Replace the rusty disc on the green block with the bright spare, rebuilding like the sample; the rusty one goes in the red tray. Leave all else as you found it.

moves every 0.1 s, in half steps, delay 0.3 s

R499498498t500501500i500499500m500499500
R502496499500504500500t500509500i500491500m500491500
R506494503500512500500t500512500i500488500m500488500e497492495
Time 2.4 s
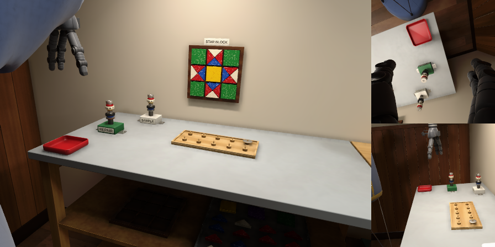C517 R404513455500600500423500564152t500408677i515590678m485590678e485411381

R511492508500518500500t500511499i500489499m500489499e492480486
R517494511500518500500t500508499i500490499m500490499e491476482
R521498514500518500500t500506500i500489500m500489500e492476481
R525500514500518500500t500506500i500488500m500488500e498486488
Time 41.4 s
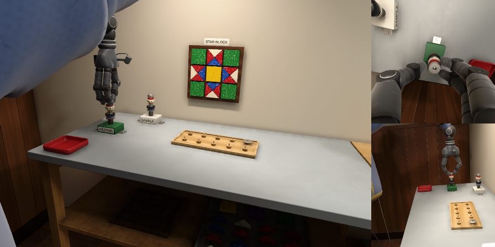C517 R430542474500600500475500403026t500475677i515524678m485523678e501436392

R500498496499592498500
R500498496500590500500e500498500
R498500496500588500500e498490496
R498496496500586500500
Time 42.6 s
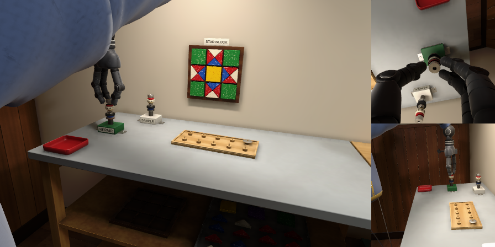C517 R430542472500600500424500565026t500475677i515524678m485524678e505444395

R496498497500590500500e495492498
R496496497500586500500
R497498499500570500500e496494500
R498498501500552500500e485468492
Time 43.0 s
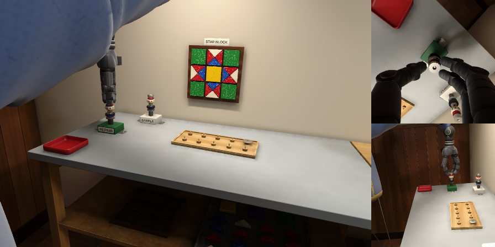C517 R430542472500600500479500598026t500475677i515524678m485524678e504444394

R496498497500528500500
R498498496500508500500
hold
hold
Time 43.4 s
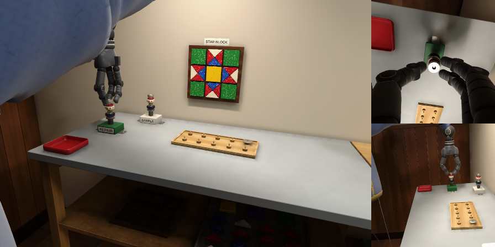C517 R430542472500600500525500597026t500475677i515524678m485524678e503440393

R497498499500498500500t500506500i500495500m500495500e493490499
R497498499500496500500e488480495
R497498499500490500500t500506500i500495500m500495500e487476493
R499498498500486500500t500501500i500494500m500495500e490480494
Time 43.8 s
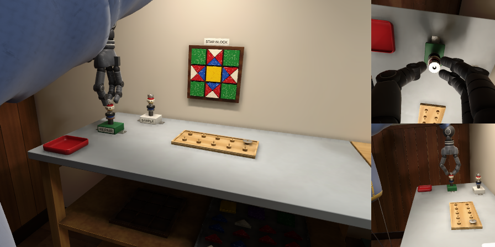C517 R430543472500600500526500597026t500475677i515524678m485523678e503440393

R499498498500476500500i500494500m500500501
R499498498500464500500t500506498i500496499m500497499
R501498497500444500500t500516494i500490496m500491496e492482493
R502498499503424501500t500523490i500484493m500484493e494484494
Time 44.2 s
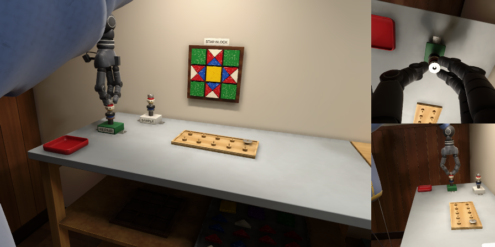C517 R430542472500600500518500598017t500480677i515519679m485518678e500435392

R502496499503408501500t500522490i500484493
R503496501500400500500t500523488i500483492m500483493
R501496502500394500500t500523489
R499496503500394500500e475464486
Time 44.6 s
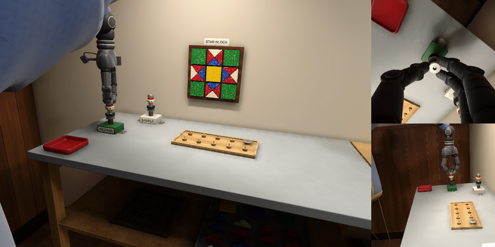C517 R430543472500600500473500596011t500483676i515516678m485517677e499431390

R500496500501392502500
R498496501501392502500e469462485
R498496501501394502500
R498496501502396499500e463462486
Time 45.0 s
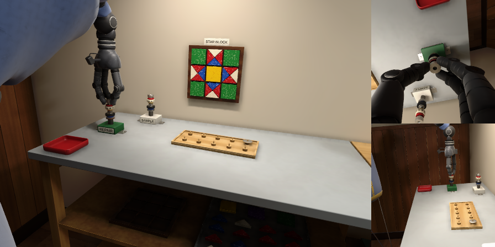C517 R431543473500600500413500550010t500483676i515516678m485516677e495424388

R498496501502394499500
R497496499500390500500e456464485
R497496499501388502500
R497496499501388502500e453466484
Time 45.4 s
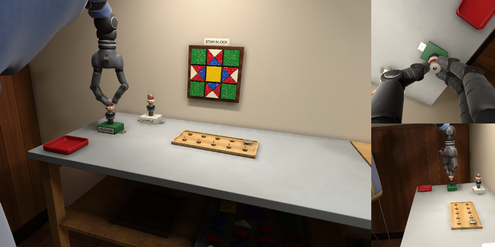C517 R431543473500600500403500475010t500483676i515516677m485516677e488416384

R496496497501394502500e471482493
R496496497500404500500e494500501
R497500499501412502500e506510506
R496500497501414502500e500504504
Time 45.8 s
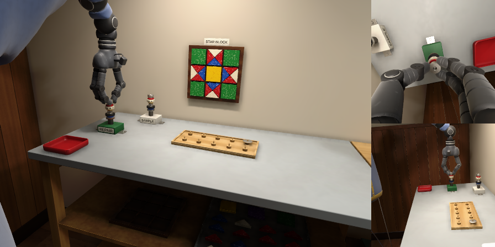C517 R430542474500600500452500412010t500483676i515516677m485516677e478408381

R498498496500414500500e503506505
R498496496500416500500e499504503
R498498496500416500500e504506503
R498498496501414502500e504504503
